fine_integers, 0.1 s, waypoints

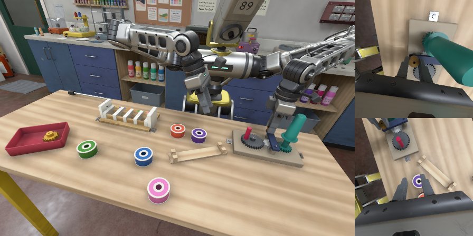R 407 -61 143, 11 43 -90, 97 -24 0, 34. L 383 183 70, 0 0 -100, 96 -27 0, 25. Base. Camera 890 -120 411, -83 -7 -56, -12 99 5
40652,-6083,14253,-22199,-17308,-5147,3411,38264,18346,6970,-25007,-18988,13,2509,0,0,0

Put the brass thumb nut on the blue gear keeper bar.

40742,-6095,14198,-22209,-17320,-5137,3411,38264,18346,6770,-30772,-6192,7,0,-1,1,0
